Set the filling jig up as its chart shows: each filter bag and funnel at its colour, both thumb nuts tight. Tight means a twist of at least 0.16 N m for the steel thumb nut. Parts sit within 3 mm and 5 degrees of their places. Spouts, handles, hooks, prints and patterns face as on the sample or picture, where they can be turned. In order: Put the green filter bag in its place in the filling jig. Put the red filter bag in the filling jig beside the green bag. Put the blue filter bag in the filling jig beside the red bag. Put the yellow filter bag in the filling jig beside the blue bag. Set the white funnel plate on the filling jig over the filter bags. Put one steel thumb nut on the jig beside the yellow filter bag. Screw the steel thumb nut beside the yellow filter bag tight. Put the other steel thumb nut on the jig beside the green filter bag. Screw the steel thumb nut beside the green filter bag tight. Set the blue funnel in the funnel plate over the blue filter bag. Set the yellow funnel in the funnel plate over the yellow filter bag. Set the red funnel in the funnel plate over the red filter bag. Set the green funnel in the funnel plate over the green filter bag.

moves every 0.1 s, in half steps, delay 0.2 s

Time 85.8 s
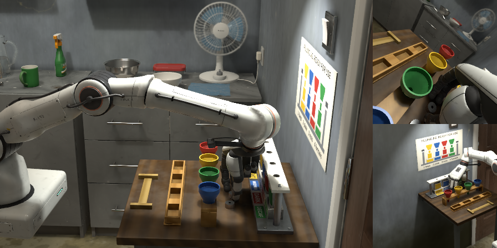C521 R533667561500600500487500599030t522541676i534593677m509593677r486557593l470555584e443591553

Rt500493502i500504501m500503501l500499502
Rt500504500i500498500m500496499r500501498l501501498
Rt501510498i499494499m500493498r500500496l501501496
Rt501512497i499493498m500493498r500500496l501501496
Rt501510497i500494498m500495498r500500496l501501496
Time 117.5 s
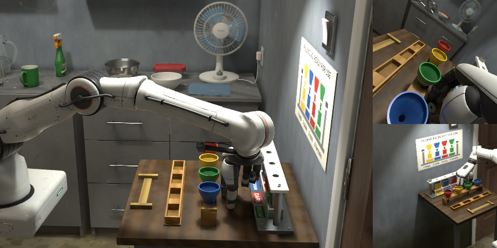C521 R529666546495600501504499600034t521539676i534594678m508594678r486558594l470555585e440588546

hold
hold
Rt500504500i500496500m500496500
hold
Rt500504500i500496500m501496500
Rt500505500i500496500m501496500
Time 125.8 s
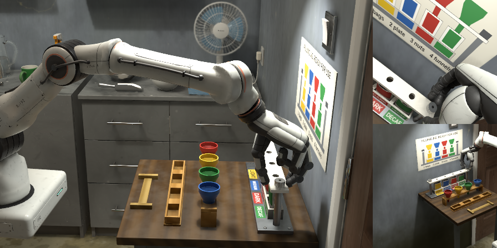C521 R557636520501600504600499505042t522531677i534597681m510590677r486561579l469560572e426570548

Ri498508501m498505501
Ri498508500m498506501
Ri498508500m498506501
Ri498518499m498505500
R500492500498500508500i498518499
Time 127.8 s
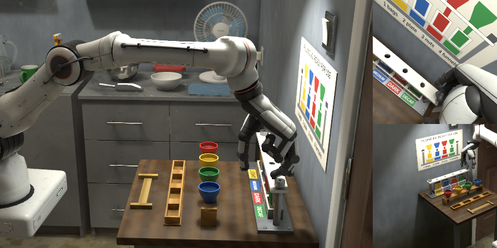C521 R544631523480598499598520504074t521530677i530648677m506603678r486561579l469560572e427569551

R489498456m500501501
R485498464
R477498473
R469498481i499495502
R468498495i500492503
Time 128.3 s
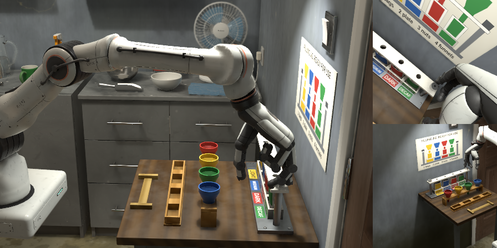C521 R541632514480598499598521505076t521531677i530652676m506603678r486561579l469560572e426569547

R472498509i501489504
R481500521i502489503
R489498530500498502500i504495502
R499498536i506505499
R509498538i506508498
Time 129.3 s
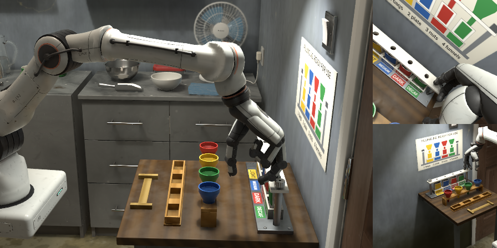C521 R539632522479598498598521505074t521531677i533649677m506603678r486561579l469560572e423566551

R507498470i500496501
R497498470i500494502
R491498472i500493503
R481498475
R471498481i499493503
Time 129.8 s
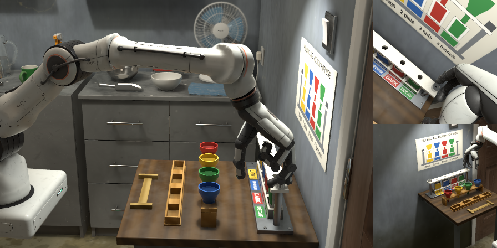C521 R542632515479598499598521505076t521531677i530652675m506603678r486561579l469560572e427570548

R468498495
R470500507i500491503
R479500521i502495502
R489498528i504501500
R501498536i506509497
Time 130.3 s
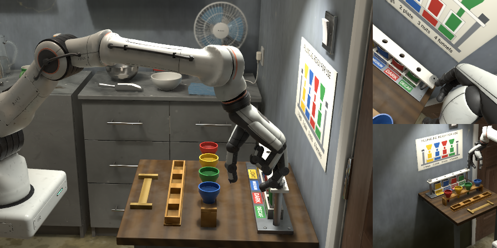C521 R535632514479598498598521504071t521531677i528642679m506603678r486561579l469560572e421564549

R511500542i507516495
R519498537i506516495
R523498529i505515496
R524500507i497516493
R522498491i495502499
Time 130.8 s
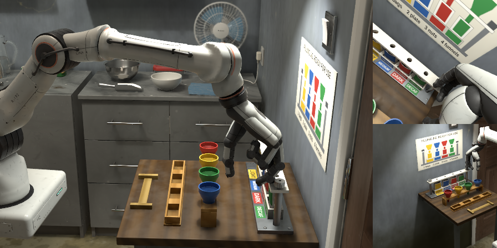C521 R537632522479598498598521504075t521531677i535650676m506603678r486561579l469560572e422565552

R515496478i496496501
R507498472i498493503
R497498470i499493503
R489498472i499493503
R481498475i498493502
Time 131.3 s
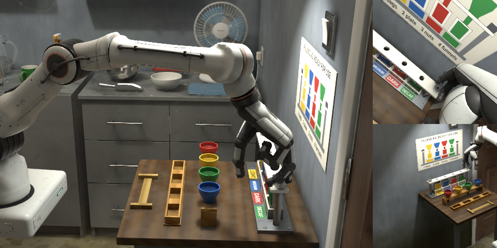C521 R542632517479598499598521505076t521531677i531652676m506603678r486561579l469560572e427570548

R473500481i498491503
R470498495i499493502
R470498507i501493502
R479498521i503493502
R489498528i505492503
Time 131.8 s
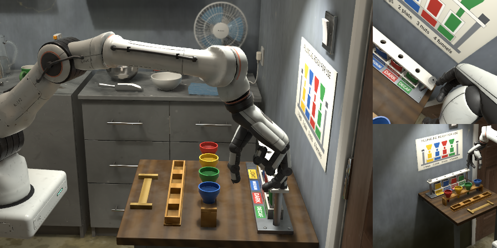C521 R537632513479598499598521504073t521531677i528646677m506603678r486561579l469560572e422566548

R499500538i507492503
R509500540i507497501
R517498534i505511497
R519498521i499513496
R520498507i496512497
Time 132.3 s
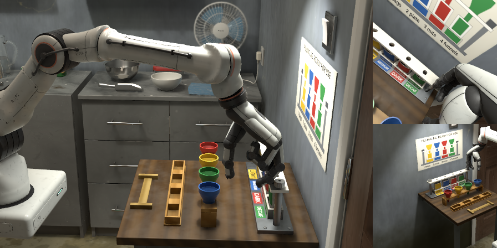C521 R536632520479598498598521504066t521531677i535634681m506603678r486561579l469560572e421564551

R520498491i495506498
R515498478
R509498470
R499498468i497500500
R489498468i496498500
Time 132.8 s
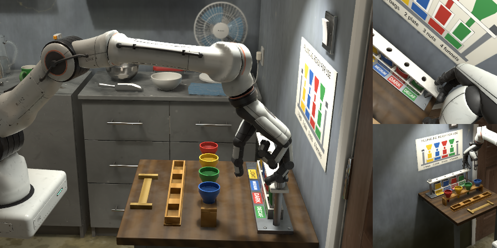C521 R542632518479598499598521505074t521531677i531650677m506603678r486561579l469560572e427570549

R479498473i495496501
R471500479i496492502
R468500495i500494502
R470498507i505501500
R480496509i505507498
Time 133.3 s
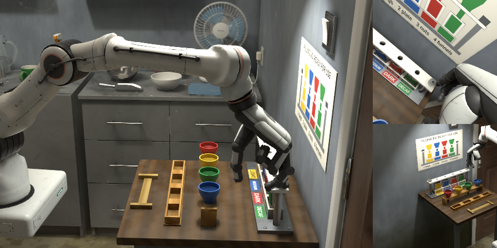C521 R537633513479598499598521505070t521531677i526640679m506603678r486561579l469560572e423567547

R492498504i503507498
Ri503508497
Ri504507498
Ri505507498
R498498514i505507498
R497500528i504508497
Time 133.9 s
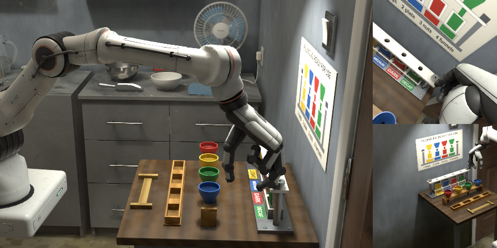C521 R535632513479598498598521504071t521531677i529643679m506603678r486561579l469560572e421565548

R503500540i505509497
R513500546i506509497
R521498537i503507498
R525498529i502507498
R524500507i497508497
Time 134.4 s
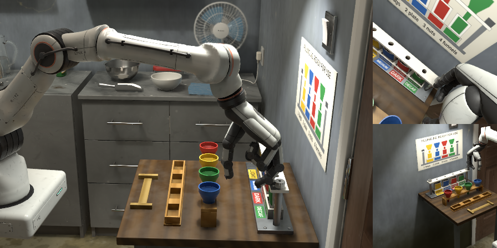C521 R536632520479598499598521504069t521531677i533639680m506603678r486561579l469560572e421564551

R522498491i496508497
R515496478i498507498
R507498470i498506498
R497500468i498504498
R489498468i497501500
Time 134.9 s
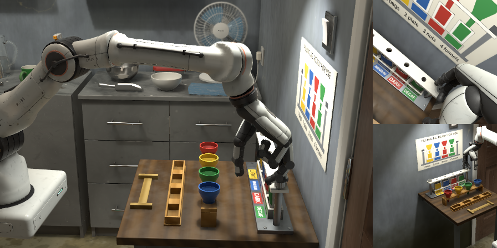C521 R542632518479598499598521505075t521531677i531651676m506603678r486561579l469560572e427570549

R481498475i497496501
R473498483i499493502
R472498497i501490504
R472498507i505493503
R480498509i507492503
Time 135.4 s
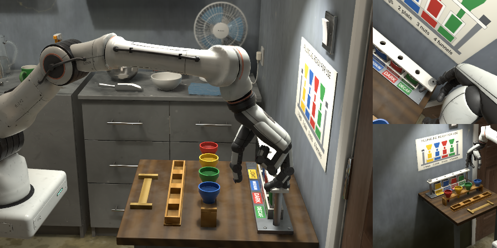C521 R537632512479598499598521505074t521531677i527648677m506603678r486561579l469560572e423567547

R490498506i508493502
Ri508500500
Ri504504499
Ri496506498
Ri492509497
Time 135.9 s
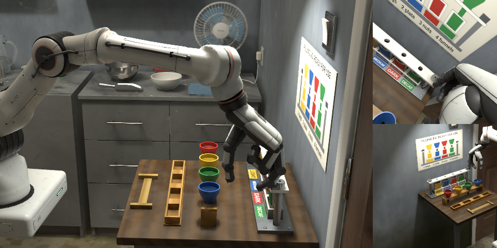C521 R535632513479598498598521504069t521531677i536639680m506603678r486561579l469560572e421565548

R500498506i492512496
R498498516i491511496
R501496528i494511496
R507496538i500511496
R517496540i509510498
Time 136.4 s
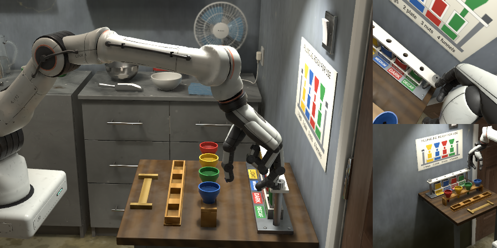C521 R534633515478598498598522504071t521531677i523643678m506603678r486561579l469560572e420564550

R523496539i509511498
R529498527i509513497
R532498505i510517496
R524498483i510514495
R511498472i502510497
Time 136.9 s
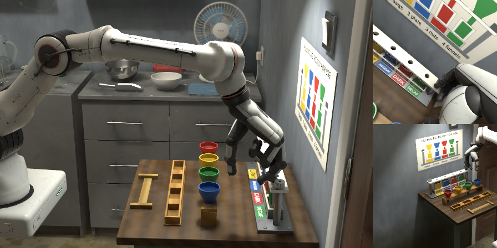C521 R539632523478598498598522505072t521531677i530645678m506602678r486561579l469560572e424567551

R501498470i495501500
R495498470i493495502
R487498474i496494502
R477498477i496493502
R472498487i496493502
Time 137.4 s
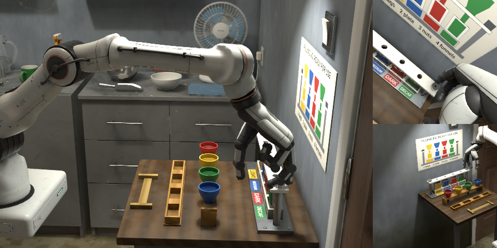C521 R541632515479598499598521505076t521531677i532654675m506603678r486561579l469560572e426570547

R470498501i497493502
R474498515i501493503
R483498525i505493503
R495498532i508492503
R505498540i509496501
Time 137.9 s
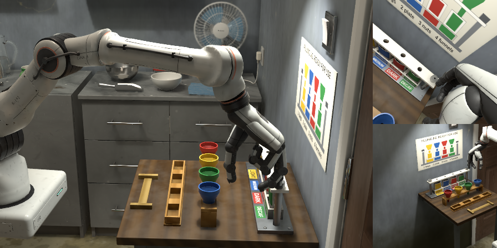C521 R535632514479598498598521504071t521531677i526643678m506603678r486561579l469560572e420564549

R515500538i509508498
R519498529i504516495
R520500515i497510497
R520498497i494504499
R518498483i495502499
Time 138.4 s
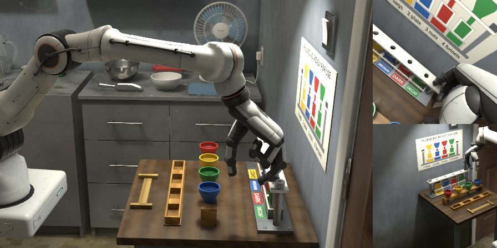C521 R538632522479598498598521505073t521531677i537647678m506603678r486561579l469560572e423565552

R511498474
R505498470
R495498468i497493502
R485498470i496493502
R475498475i495493502
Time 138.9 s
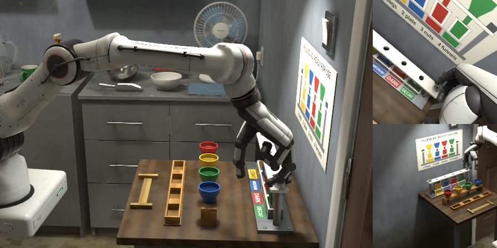C521 R542632516479598499598521505075t521531677i531651676m506603678r486561579l469560572e427570548

R468498485
R468498501i500493503
R474498513i504493503
R485498522i504501500
R495498530i506509497
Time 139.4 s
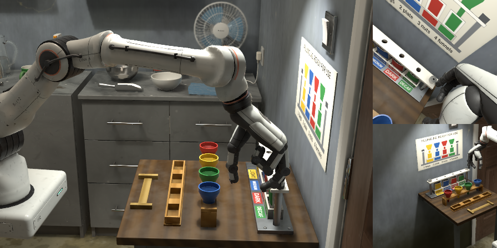C521 R535632513479598499598521505071t521531677i527642679m506603678r486561579l469560572e421565548

R505500538i508514496
R513500536i509516495
R511500524i508516495
Ri503517495
Ri494507497
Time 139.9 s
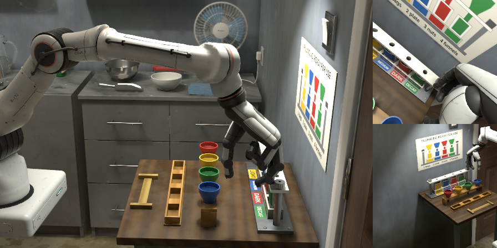C521 R536632520479598499598521504073t521531677i536647678m506603678r486561579l469560572e420563551

Ri493498501
Ri494493502
Ri493487504
R504498504i492484505
R514498508i492492502
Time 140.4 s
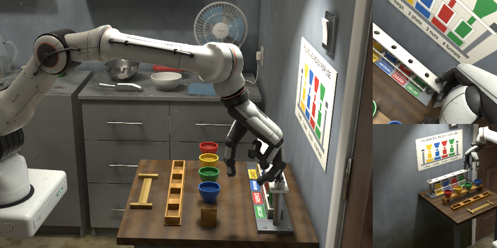C521 R537632521479598499598521506073t521531677i531646678m506603678r486561579l469560572e421564551

R520500501i494503498
R522500487i498511497
R517500473i502517495
R511500464i505517495
R499498462i506511496
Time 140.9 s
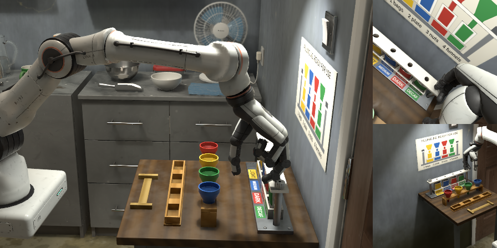C521 R541632522479598499597521506070t521531677i528642679m506603678r486561579l469560572e426569550

R491496466i505500500
R481498475i501493503
R473498483i497493503
R470498495i493493502
R470500505i492491503
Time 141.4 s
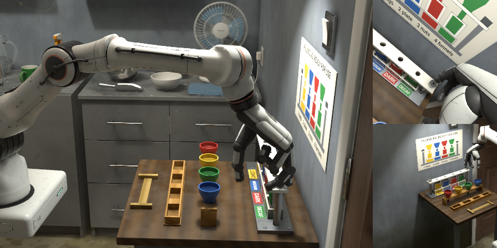C521 R540632513479598499598521505078t521531677i534657674m506603678r486561579l469560572e424568547

R477502519i495489504
R487500528i500491503
R501498536i506494502
R509498542i509497502
R507498538i509503500
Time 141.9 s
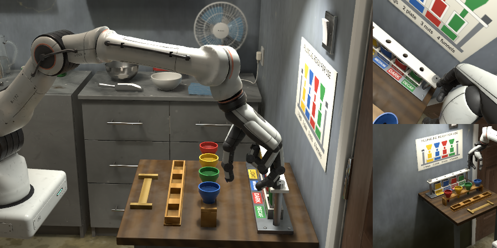C521 R535632515479598498598521503072t521530677i521645677m506602678r486561579l469560572e420563550

R505500532i509506499
R503500528i509511497
Ri509516495
R503498526t500498500i515505500m504498500r500497510l501496509
R498492512t500504500i515499500m504495500r500496514l501496513
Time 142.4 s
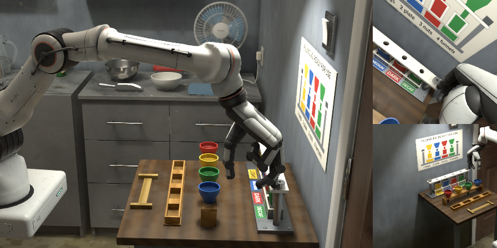C521 R536632517479598498598521499069t521531677i519640678m505601678r486561579l469560572e420563551

R494486494t500508500i516494500m503495500r500497512
R502486498506482496500m501494499
R514492500502480494500t500501500l501500501
R534500505502476490500t500501500i501495499m500498500
R550502511506472486500t500501500i500491499
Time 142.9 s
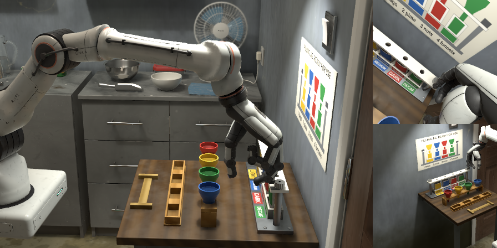C521 R536630517480598498598520505056t522537677i534634679m508595678r486557593l469556585e421564550

R560502514506470484500i500491499
R558504512504472484500i499489500
R552502512504474484500t500501500i499488500
R542504511506478486500i500488500
R528510505504486490500i500488500
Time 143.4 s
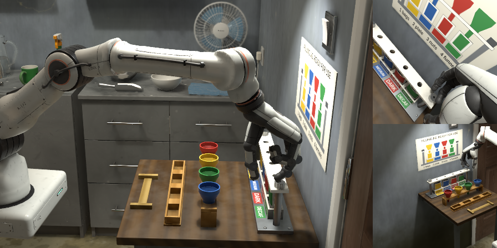C521 R551632519493600497595508530047t522538677i534619678m509594678r486557594l470555585e431577545

R512516502i500488500
R502516500i500488500
R500514500i500497500m500499500
R498510500t501512497i499497499m500494498r500501498l500500498
Rt499500500i500496500m501500500r500500501l500500499
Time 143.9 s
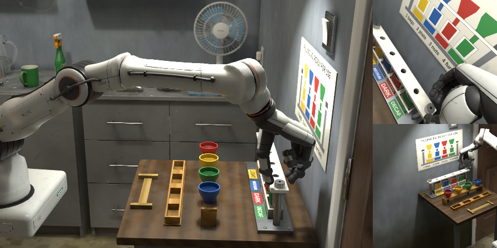C521 R557635520498600499592502539037t522539677i534599678m509594678r486557594l470555585e434581543

R498498500t500498500i500496500r500500501l500500501
Ri501497500m500504501l500500501
Rt500499500i500499500m500499500
Rt500503500i500496500m500495500
R498500502m500495500
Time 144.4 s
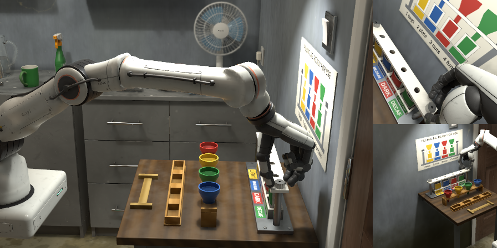C521 R557637520499600499592502538034t522540676i534595678m509594678r486557594l470555585e434581543

Rt500503500i500496500m500495500
Rt500503500i500496500m500495500
R498498500500508500500i500496500m500495500
R498498500500518500500t500503500i500496500m500495500
R498498500500528500500t500498500i500495500m500495500
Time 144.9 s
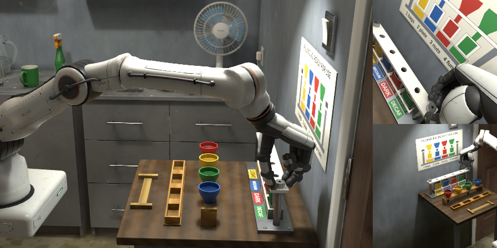C521 R557637520498600499593502536022t522544676i534589678m509585678r486557594l469555585e434580544

R498498500500534498500m500499500
R498498502498536498500i500495500
R496498500498536500500i500495500
R498498500498536500500i500499500m500498499
R498498500498536500500t501512497i499495498m499492497r500500498l501500498
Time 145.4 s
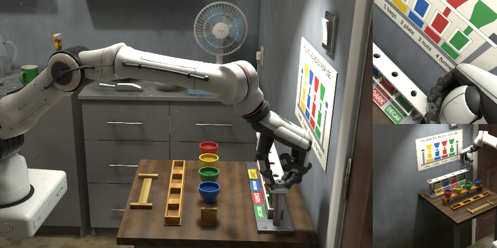C521 R557637520499600500600501507021t522542676i534583678m509585679r486557594l469555585e428571549

R496498500498536500500t502527492i497489495m499485493r500500496l501500496
R496498500498534500500t504539485i496482492m498479490r500500496
R498498498500532500500t505536486i497483493r500500496l501501496
R498498498500528500500t506536485m499477489r500500496l501501496
R498498498498518500500t507536486r500500496
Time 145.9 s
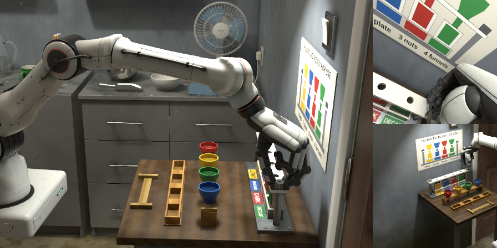C521 R557637521499600500597501475014t519547675i533580677m508584678r486557590l470556581e425567554

Rr500501496l500501497
R498498500t506535486i496485494m497479489r500501496l500501497
Rt506528490i496489496m497482492r500501496l500501497
Rr500501496l500501497
R498498498500508500500t507532488i496486495m499480490
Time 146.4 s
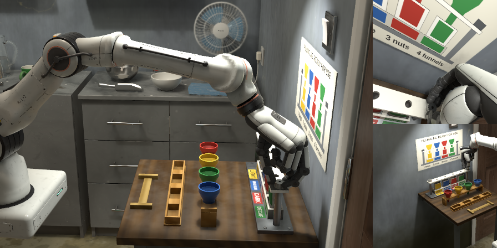C521 R557637520499600500594501467013t519547675i534579677m509583678r486557584l470557575e425566555

R498498498500516500500t508536486i497484494m498478489r499502498l500501498
R498498498500522500500l500501499
R498498498500528500500t510536486r499502499
R498498498500532500500i496485493r500502499
R498498498500532500500
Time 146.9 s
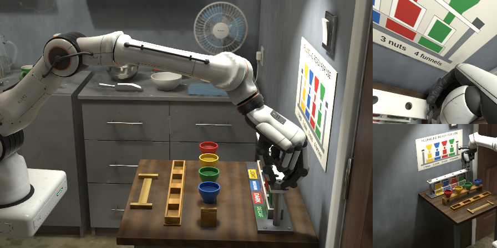C521 R557637521499600500588501453012t518548675i534579677m506582678r486560580l469559572e426566557

R498498498498528500500
R498498498498522500500
R498498498500514500500
R496498496500506502500
Rt513536486i496485494
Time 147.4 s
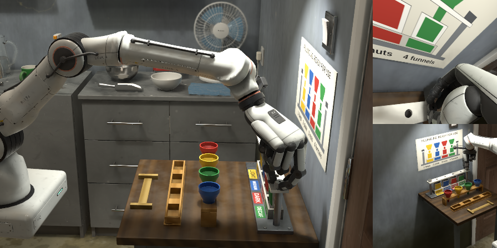C521 R557637521499600500576501436011t517548675i534579677m506582678r486561579l469559572e427568559

hold
R496498498500502500500
R496498498500510500500
R498498496500518500500
R498498496500524500500
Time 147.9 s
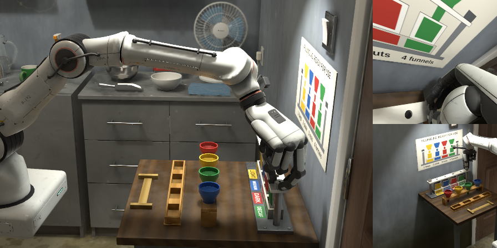C521 R557637521499600500574501433011t517548675i534579677m506582678r486561579l469559572e428568559

R496498496500530500500
R496498496500532500500t514536485i496484493m501479489
R496498498498530500500
R496498498498528502500
R496498498500526502500
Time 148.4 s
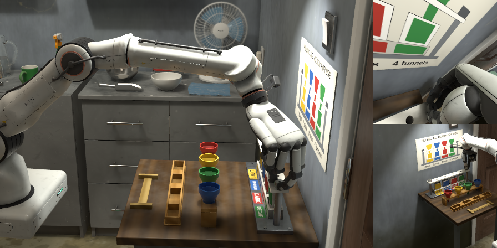C521 R558636521500600500556500417012t517548675i534579677m507583678r486561579l469559572e432572561

R496498496500516500500
R496498496500508500500t517536485m500477488
hold
hold
R496498498500510502500
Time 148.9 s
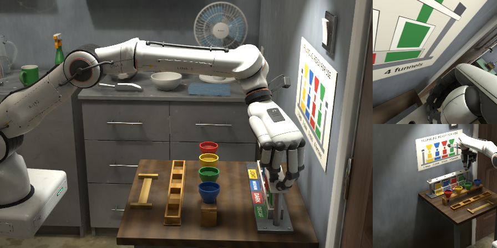C521 R558636520500600500546500411012t516548675i534579677m509583678r486561579l469559572e435576562

R496498498500518500500t518537485i496484493
R496498498500524500500
R496498498500528500500t519537485
R496498498500526500500
R496500498500522500500t520537484
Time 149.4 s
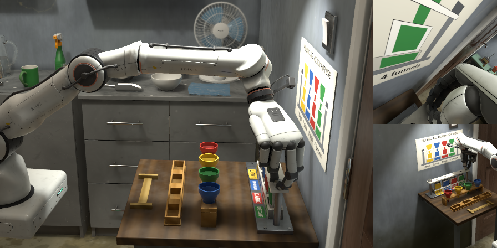C521 R558636520500600500535500406012t516548675i534578677m509583678r486561579l469559572e439582563

R496500498502514502500
Rt522537484
R494498500500504500500
hold
hold
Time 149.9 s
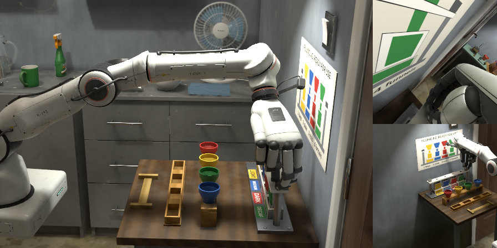C521 R558636520499600500523501403012t516548675i534579677m510584678r486561579l469559572e443588563

Rt516529490i496487495m498481491
Rt506510498i499496499m499493498
Rt500499500i500501500m501500500
Ri500501500m501501500
Rt501498499i500502499m500502499
Rt501498500i500502500
R496500498t502495500i500507500m500506499r500499502l500499502
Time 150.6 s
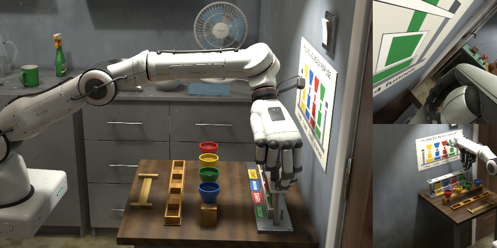C521 R558636520500600500522500403016t515546675i535580677m510586679r486561579l469559572e443587563

Rt504492501i499513501m500509500
Rt504494501i499513501m500507500r500497508l501497507
Rt503498501i499507501r500498506l501499504
R498498502500498500500i500501500l501498507
R498492500500492500500t501501501r500500503l501499506
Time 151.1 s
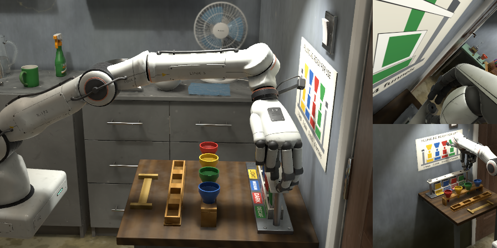C521 R557636520500600500522500402036t519538676i534595678m509595678r486558585l469557577e443588563

R498486500500484500500i500499500
R496488498500468500500t501500500r500500503
R496494500500452500500r500500503l500500501
R496496500500446498500
R498496500502444498500r500500503
